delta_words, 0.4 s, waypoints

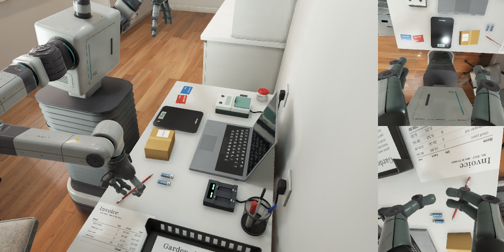R -189 704 505, 16 98 -10, -88 19 43, 17, tips 0 -18 129, 12 16 130, -12 17 130. L -107 330 1011, 0 100 0, -27 0 -96, 126, tips 0 75 145, 12 -74 147, -12 -74 147. Camera 1545, 0 64 77, 100 0 0

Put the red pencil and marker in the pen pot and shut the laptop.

R left 53 down 13 away 29 tipaway 7 cw 15 tipleft 9 close 1t500500500i500500500m500500500 L left 1
